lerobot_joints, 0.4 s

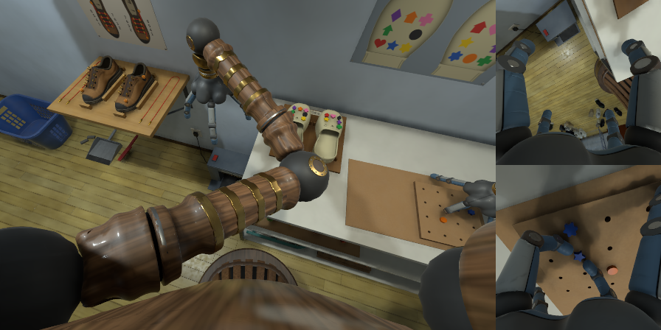R joints 94 86 -127 80 92 -53 -121, 396 -810 17, 0 0 -100, -30 95 0, 32, tips 0 -26 163, 146 0 158, 0 26 163, -143 0 160. L joints -62 67 80 110 -70 -107 48, 633 127 258, 0 0 -100, 0 -100 0, 195, tips 0 110 179, 110 0 179, 0 -110 179, -110 0 179. Torso joints 430. Base. Camera 101 -4 856, 48 2 -87, 4 -100 0
{"right_j1.pos": 94.1, "right_j2.pos": 85.9, "right_j3.pos": -126.8, "right_j4.pos": 79.8, "right_j5.pos": 92.2, "right_j6.pos": -52.9, "right_j7.pos": -121.1, "right_grip.pos": 17, "right_thumb_x.pos": 0.0, "right_thumb_y.pos": -25.9, "right_thumb_z.pos": 162.8, "right_index_x.pos": 145.8, "right_index_y.pos": 0.0, "right_index_z.pos": 157.8, "right_middle_x.pos": 0.3, "right_middle_y.pos": 26.1, "right_middle_z.pos": 162.8, "right_ring_x.pos": -142.9, "right_ring_y.pos": 0.0, "right_ring_z.pos": 160.3, "left_j1.pos": -62.5, "left_j2.pos": 66.6, "left_j3.pos": 79.7, "left_j4.pos": 109.6, "left_j5.pos": -70.2, "left_j6.pos": -106.8, "left_j7.pos": 47.9, "left_grip.pos": 100, "left_thumb_x.pos": 0.0, "left_thumb_y.pos": 109.7, "left_thumb_z.pos": 178.9, "left_index_x.pos": 109.8, "left_index_y.pos": 0.0, "left_index_z.pos": 178.8, "left_middle_x.pos": 0.0, "left_middle_y.pos": -109.8, "left_middle_z.pos": 178.8, "left_ring_x.pos": -109.8, "left_ring_y.pos": 0.0, "left_ring_z.pos": 178.8, "t1.pos": 429.9, "forward.pos": 0.0, "left.pos": 0.0, "turn_left.pos": 0.0}

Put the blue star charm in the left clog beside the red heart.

{"right_j1.pos": 94.0, "right_j2.pos": 85.7, "right_j3.pos": -126.7, "right_j4.pos": 79.5, "right_j5.pos": 92.3, "right_j6.pos": -52.9, "right_j7.pos": -121.2, "right_grip.pos": 9, "right_thumb_x.pos": 0.0, "right_thumb_y.pos": -17.5, "right_thumb_z.pos": 162.9, "right_index_x.pos": 145.8, "right_index_y.pos": 0.0, "right_index_z.pos": 157.9, "right_middle_x.pos": 0.3, "right_middle_y.pos": 18.2, "right_middle_z.pos": 162.9, "right_ring_x.pos": -145.9, "right_ring_y.pos": 0.0, "right_ring_z.pos": 157.3, "left_j1.pos": -62.5, "left_j2.pos": 66.6, "left_j3.pos": 79.7, "left_j4.pos": 109.6, "left_j5.pos": -70.2, "left_j6.pos": -106.8, "left_j7.pos": 47.9, "left_grip.pos": 100, "left_thumb_x.pos": 0.0, "left_thumb_y.pos": 109.7, "left_thumb_z.pos": 178.9, "left_index_x.pos": 109.8, "left_index_y.pos": 0.0, "left_index_z.pos": 178.8, "left_middle_x.pos": 0.0, "left_middle_y.pos": -109.8, "left_middle_z.pos": 178.8, "left_ring_x.pos": -109.8, "left_ring_y.pos": 0.0, "left_ring_z.pos": 178.8, "t1.pos": 429.9, "forward.pos": 0.0, "left.pos": 0.0, "turn_left.pos": 0.0}
